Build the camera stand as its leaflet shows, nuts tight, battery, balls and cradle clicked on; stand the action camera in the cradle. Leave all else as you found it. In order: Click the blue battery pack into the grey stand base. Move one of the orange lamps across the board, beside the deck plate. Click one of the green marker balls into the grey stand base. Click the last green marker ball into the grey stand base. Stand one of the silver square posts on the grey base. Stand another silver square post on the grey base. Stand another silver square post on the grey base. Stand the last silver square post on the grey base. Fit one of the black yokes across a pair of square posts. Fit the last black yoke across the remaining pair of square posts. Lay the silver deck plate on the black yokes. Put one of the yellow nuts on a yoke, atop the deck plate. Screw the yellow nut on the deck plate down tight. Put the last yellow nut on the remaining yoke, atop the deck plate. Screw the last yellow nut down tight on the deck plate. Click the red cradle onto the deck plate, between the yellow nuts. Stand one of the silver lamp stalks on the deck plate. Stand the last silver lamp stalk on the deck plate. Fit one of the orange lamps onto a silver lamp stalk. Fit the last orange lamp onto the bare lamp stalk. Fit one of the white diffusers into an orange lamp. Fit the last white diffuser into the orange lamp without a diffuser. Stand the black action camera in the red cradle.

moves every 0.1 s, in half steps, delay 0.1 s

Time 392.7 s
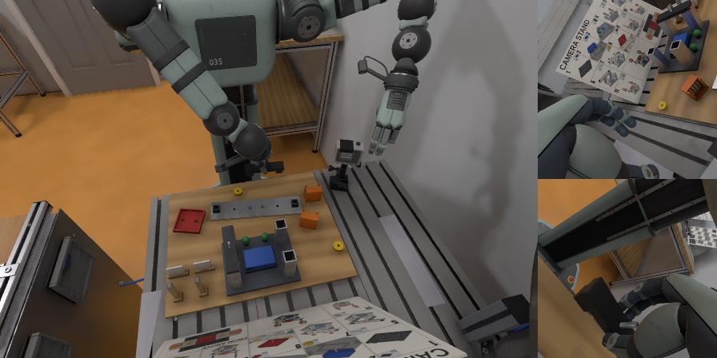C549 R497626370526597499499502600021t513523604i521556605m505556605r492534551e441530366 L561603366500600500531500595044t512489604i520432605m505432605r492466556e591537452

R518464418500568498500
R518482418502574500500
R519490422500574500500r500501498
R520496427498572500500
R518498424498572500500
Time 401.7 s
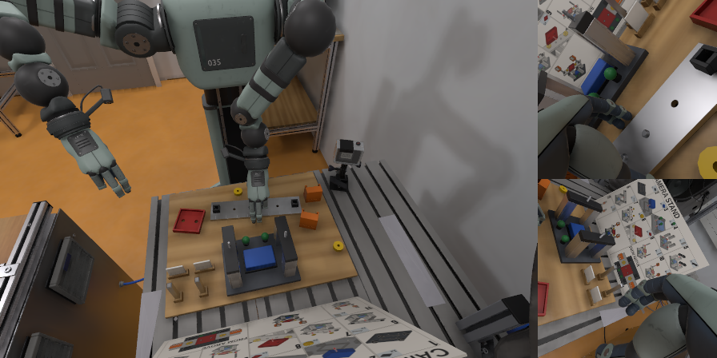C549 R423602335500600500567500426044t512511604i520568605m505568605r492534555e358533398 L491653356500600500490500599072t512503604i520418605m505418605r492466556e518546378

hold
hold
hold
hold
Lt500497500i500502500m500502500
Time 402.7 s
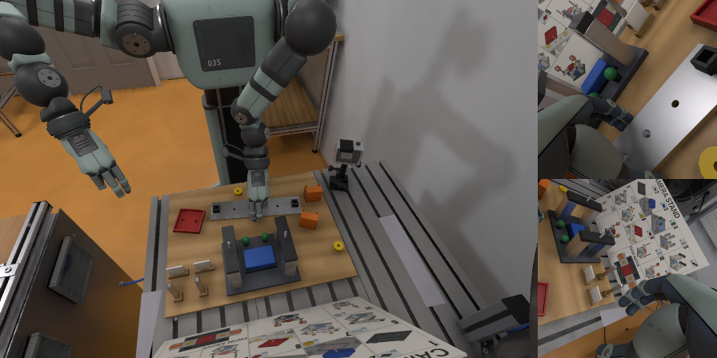C549 R423602335500600500567500426044t512511604i520568605m505568605r492534555e358533398 L491653356500600500490500599059t512496604i520424605m505424605r492466556e519545378

Lt500495500i500504500m500505500
Lt501500500i500504500m500500499
Lt500494500i499502500m500503499
Lt501482499i499507500m500508499r500500498
Lt502471495i499513499m500514498
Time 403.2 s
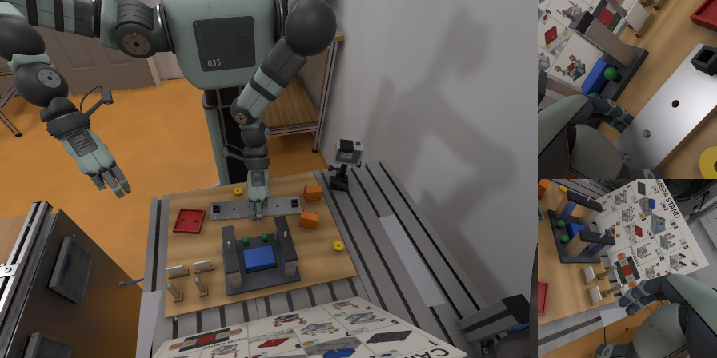C549 R423602335500600500567500426044t512511604i520568605m505568605r492534555e358533398 L491653356500600501490499599054t512493604i520426605m505426605r492466555e519545378

Lt502470495i499514499m500514498r500500497
Lt502470494i499516499m500516498
Lm499516497r500500498
Lr500500498
Lr500500498
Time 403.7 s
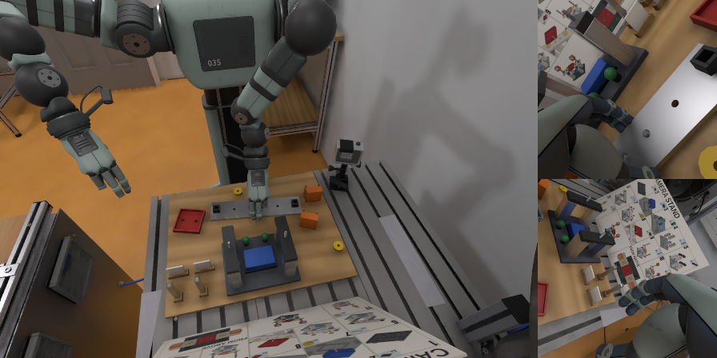C549 R423602335500600500567500426044t512511604i520568605m505568605r492534555e358533398 L491653356500600501490499599052t512492605i520427605m505427605r492466552e519545378

hold
L502496502r500500498
L502482502
L502460502
L501434506t503470492i499517498m500517497r500499498
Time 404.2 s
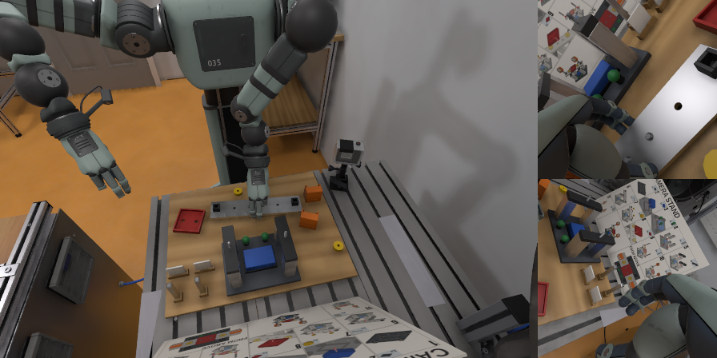C549 R423602335500600500567500426044t512511604i520568605m505568605r492534555e358533398 L491649356500600501490499599023t513474602i519437605m505438603r492466549e519542379

L502412502t502481493i499514497m500513498
L503400486498498500500t501489496i500511497m500511498
L504420480t498516507i501497502m501495504r500501508e531446529
L504464491t497515508i501497503m501495504r500501508
L502494498t498511506i501499502m501498503
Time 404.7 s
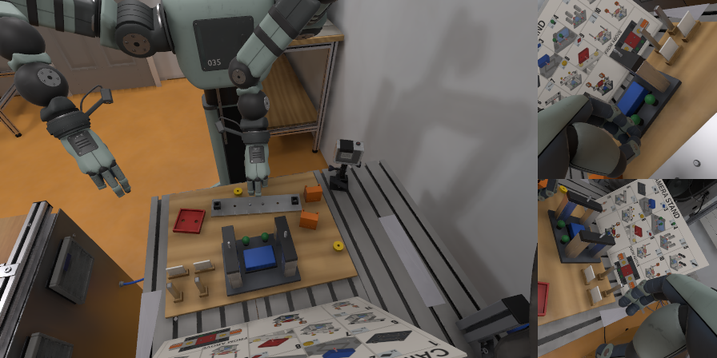C549 R423602335500600500567500426044t512511604i520568605m505568605r492534555e358533398 L492630353500600500489500599010t513468603i519446605m505445605r492467553e525526386

Lt499500502i500504501m500504501
Lt500496501i500506500m500505500
Lt500496500i500506500m500505500
Lt500495500i500507500m500506500
L503502505t500504500i500499500m500501500
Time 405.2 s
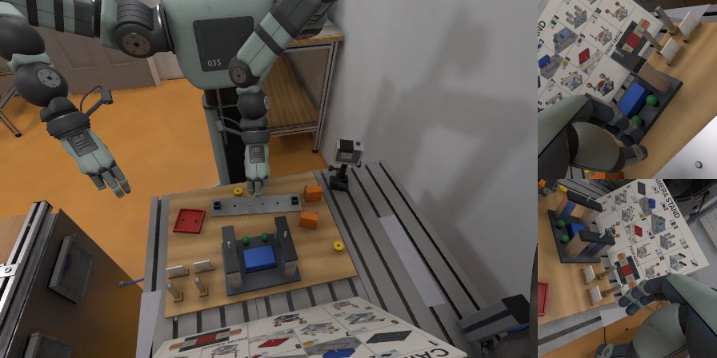C549 R423602335500600500567500426044t512511604i520568605m505568605r492534555e358533398 L492630353500600500489500599002t513466605i520453606m506451605r492466556e525526386

L502516511t500509500i500494500m500495500
L500534518500502500500t500512500i500488500m500490500
L500554527t500513500i500488500m500489500
L500566529500502500500t500512500i500488500m500489500
L500554518500502500500t500512500i500489500m500489500
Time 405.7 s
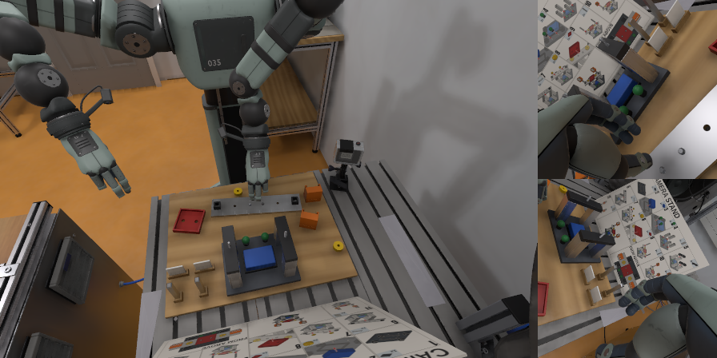C549 R423602335500600500567500426044t512511604i520568605m505568605r492534555e358533398 L491641358500600500490500600028t513481605i520440606m506440605r492466556e520535382

L500534508500502502500t500512500i500489500m500488500
L501516504t500512500i500489500m500488500
Lt500512500i500489500m500488500
Lt500512500i500488500m500489500
Li500492499
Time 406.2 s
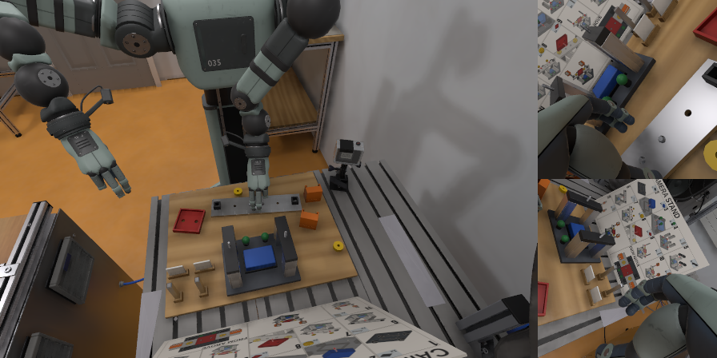C549 R423602335500600500567500426044t512511604i520568605m505568605r492534555e358533398 L491646359500600500491500600063t512498605i520423606m506422606r492466556e519539380

hold
hold
hold
hold
hold
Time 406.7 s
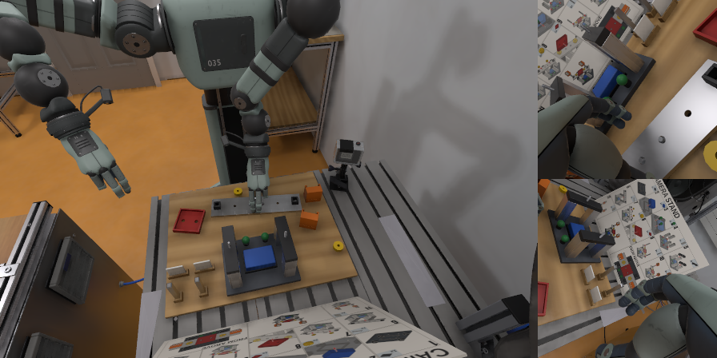C549 R423602335500600500567500426044t512511604i520568605m505568605r492534555e358533398 L491646359500600500491500600072t512503605i520419605m506419605r492466556e519539380

L502500502
L502504502
L502508502
L502510502
L500510502
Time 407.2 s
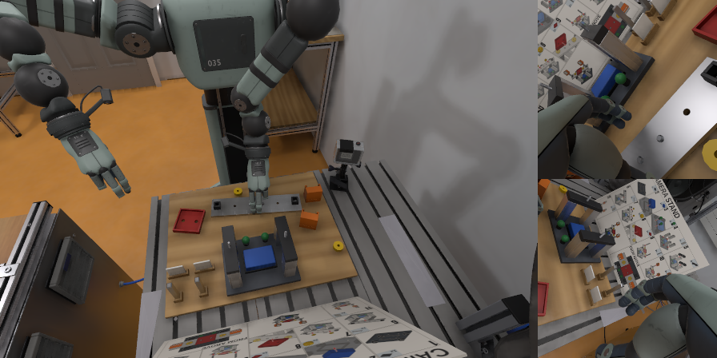C549 R423602335500600500567500426044t512511604i520568605m505568605r492534555e358533398 L492647359500600500491500600072t512503605i520418605m506419605r492466556e519540380

L500508502
L502508502
L502510502
L502510500
L502510502
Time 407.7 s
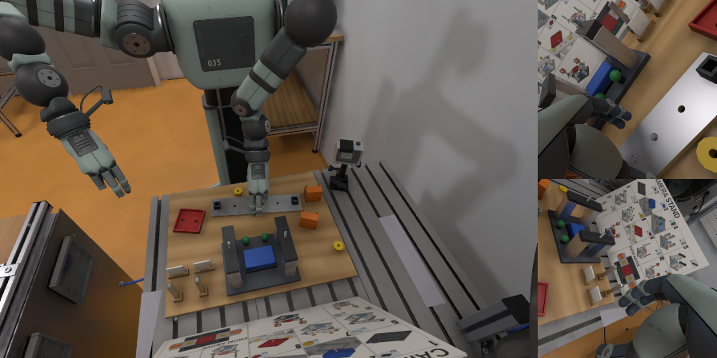C549 R423602335500600500567500426044t512511604i520568605m505568605r492534555e358533398 L491650359500600500491500600072t512503605i520418605m506419605r492466556e518543379

L502510502502500500500
L502508502
L502508502
L500510502
L500510502
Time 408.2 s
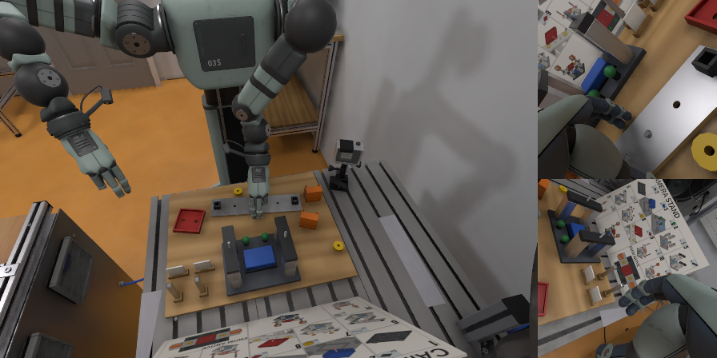C549 R423602335500600500567500426044t512511604i520568605m505568605r492534555e358533398 L491653359500600501491499600072t512503605i520418605m506419605r492466556e518545378

L502510502
L502498502m500499500
hold
hold
hold
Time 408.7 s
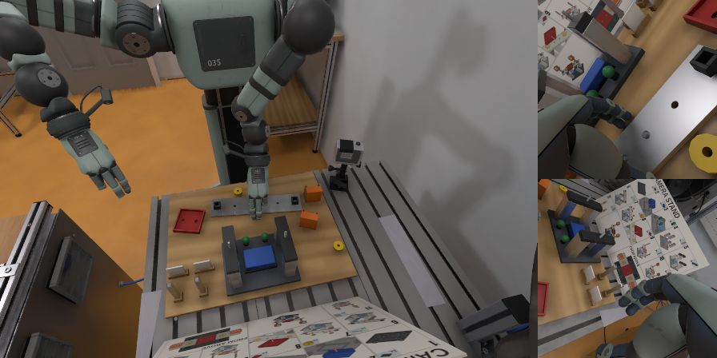C549 R423602335500600500567500426044t512511604i520568605m505568605r492534555e358533398 L491653358500600501491499600072t512503605i520418605m506419605r492466556e518545378

hold
hold
Lt500498499i500504500m500503500
Lt500497499i500506500m500505500
Lt500496500i500506500m500505500
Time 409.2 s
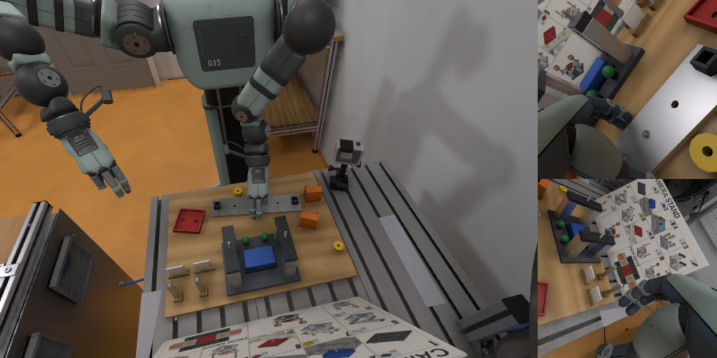C549 R423602335500600500567500426044t512511604i520568605m505568605r492534555e358533398 L491653359500600501491499600067t513501604i520422605m505421605r492466556e518545378

Lt500495500i500506500m500505500
Lt500494500i500506500m500505500
Li500506500m500505500
Lt500495500i500501500m500505500
L501498504t500499500m500505500
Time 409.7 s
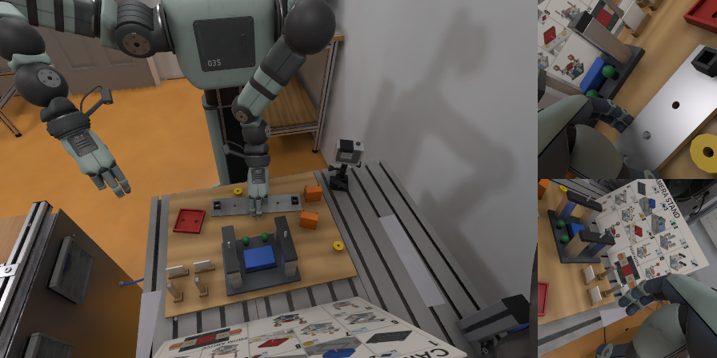C549 R423602335500600500567500426044t512511604i520568605m505568605r492534555e358533398 L491653358500600501491499600056t513496604i520428605m505427605r492466556e518545378

Lt500494500i500503500m500502500
Lt501483499i499510500m500507499r500500498
Lt502472496i499515499m500512498
Lt502469495i499516499m499514497r500500497
L502500502t502469494i499517498m499515497
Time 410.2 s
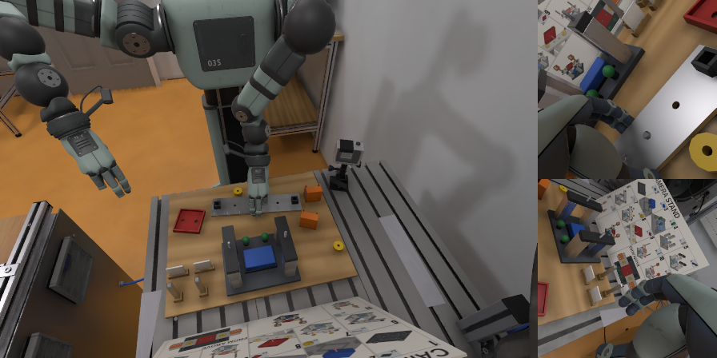C549 R423602335500600500567500426044t512511604i520568605m505568605r492534555e358533398 L491653359500600501491499600052t513493604i520429605m506428605r492466554e518545378

Lr500500498
Lr500500498
Lr500500498
hold
L502492502r500500498
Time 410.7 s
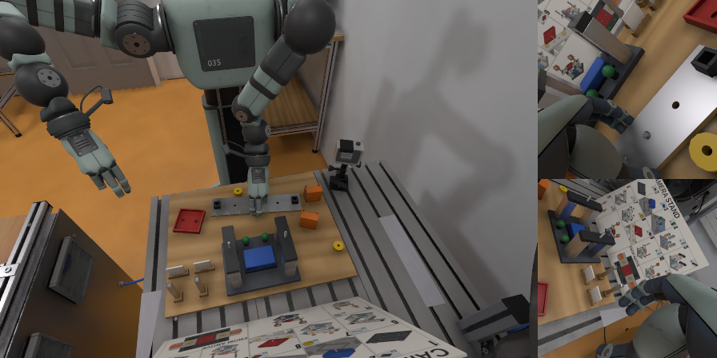C549 R423602335500600500567500426044t512511604i520568605m505568605r492534555e358533398 L491653359500600501491499600052t513493604i520429605m505428605r492466551e518545378

L502476502
L502454502
L502424502498500500500t502478493i499516497m500515497r500499498
L503404495t501488496i499512498m500511498
L505398478500496500500t498515506i501495502m501495503r500500505
